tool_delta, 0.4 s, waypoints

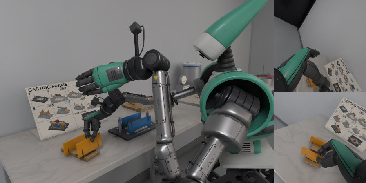R -215 373 798, -15 97 -21, -83 0 55, 1, tips 15 37 124, 23 54 125, 5 53 126, -9 40 59, -21 40 54. L -132 82 634, -45 23 86, 86 -14 49, 96, tips 15 12 123, 21 -106 124, 4 -106 125, -13 -107 122, -28 -104 102. Base. Camera 455, -1 21 98, 100 4 0

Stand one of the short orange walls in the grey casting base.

R473504439507500478499t501516494i498492497m500492496r499502498l500502497 L500501500500500500500 B500500500
